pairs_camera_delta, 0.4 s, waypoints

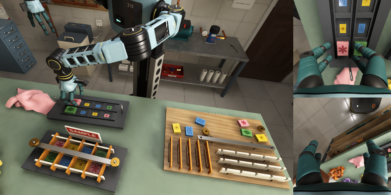R -554 -376 815, -7 66 75, 79 49 -36, 112, tips 19 -66 131, 19 66 131, -19 66 131, -19 -66 131. L -351 0 745, -9 65 75, -13 74 -66, 53, tips 18 35 131, 19 -34 131, -19 -34 131, -19 35 131. Base. Camera 1500, 7 -66 -75

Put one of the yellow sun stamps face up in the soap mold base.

R: position x=+1 y=+0 z=+0 rotation rx=+0.0 ry=-0.1 rz=+0.1 thumb thumb_x=+0 thumb_y=+0 thumb_z=+0 index index_x=+0 index_y=+0 index_z=+0 middle middle_x=+0 middle_y=+0 middle_z=+0 ring ring_x=+0 ring_y=+0 ring_z=+0 | L: position x=+147 y=+2 z=-52 rotation rx=-1.7 ry=+15.2 rz=+16.6 grip=+1 thumb thumb_x=+0 thumb_y=-1 thumb_z=+0 index index_x=+0 index_y=-1 index_z=+0 middle middle_x=+0 middle_y=-1 middle_z=+0 ring ring_x=+0 ring_y=+0 ring_z=+0 | base forward=+0 left=+0 turn_left=+0.0
